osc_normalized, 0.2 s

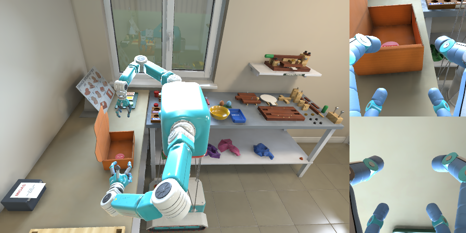R 400 -201 116, 0 0 -100, 74 -68 0, 71, tips 0 -43 123, 42 0 123, 0 42 123, -43 0 123. L 326 293 122, 3 -97 -25, -73 -19 65, 80, tips 0 47 123, 46 0 123, 0 -46 123, -46 0 123. Base. Camera 134 895 877, -7 -81 -58, -100 5 5

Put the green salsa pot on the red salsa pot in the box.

[0.014, -0.330, -0.008, 0.001, -0.007, -0.011, -0.14, 0.000, 0.000, 0.000, 0.000, 0.000, 0.000, 0.000, 0.000, 0.000, 0.000, 0.000, 0.000, 0.000, 0.000, 0.000, 0.000, 0.000, 0.000, -0.27, 0.000, 0.000, 0.000, 0.000, 0.000, 0.000, 0.000, 0.000, 0.000, 0.000, 0.000, 0.000, 0.000, 0.000, 0.000]
